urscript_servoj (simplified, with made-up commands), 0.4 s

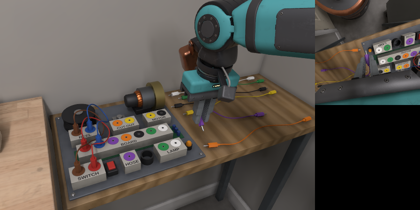R joints -28 -14 117 -2 71 19, 477 208 115, 10 1 -100, -16 99 0, 13. Camera 52 408 461, 80 -18 -57, -18 -98 5
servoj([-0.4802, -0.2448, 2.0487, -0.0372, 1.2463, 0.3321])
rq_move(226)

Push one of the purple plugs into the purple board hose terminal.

servoj([-0.5734, -0.3302, 2.1612, 0.0457, 0.8367, -0.0815])
rq_move(254)
